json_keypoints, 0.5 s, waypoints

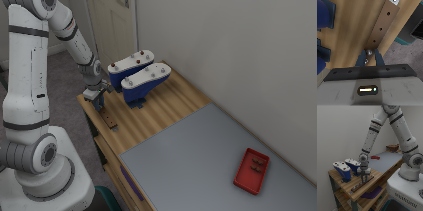R 350 257 35, 0 0 -100, -86 -51 0, 27. Base. Camera 148 -484 810, 40 55 -73, 82 -57 2
{"arm": {"points": [350.2, 257.4, 155.0, 369.9, 269.1, 34.9, 329.7, 245.4, 35.1]}, "base": [0.0, 0.0, 0.000]}

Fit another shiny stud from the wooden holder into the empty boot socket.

{"arm": {"points": [350.1, 257.4, 150.4, 358.5, 262.5, 30.4, 341.3, 252.3, 30.4]}, "base": [0.1, 0.0, 0.000]}
